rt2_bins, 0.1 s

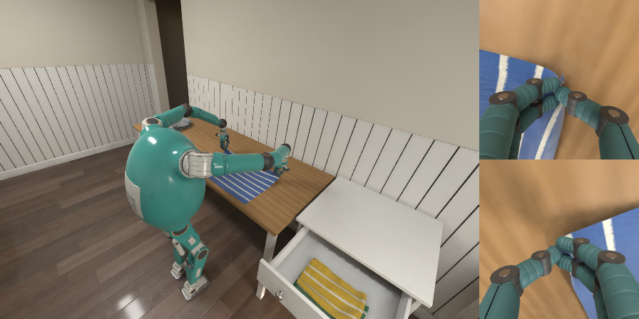R 648 -253 855, 16 13 -98, -95 30 -12, 0, tips 0 -5 144, 12 5 146, -12 3 145. L 611 274 857, 16 -1 -99, 96 23 15, 0, tips 0 5 143, 12 -7 145, -12 -7 145. Base. Camera -380 -843 1666, 62 59 -52, 71 -70 5

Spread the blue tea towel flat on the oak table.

0 129 127 125 125 131 128 255 128 128 128 128 128 128 128 128 128 129 128 124 129 129 127 255 128 128 128 128 128 128 128 128 128 128 128 128
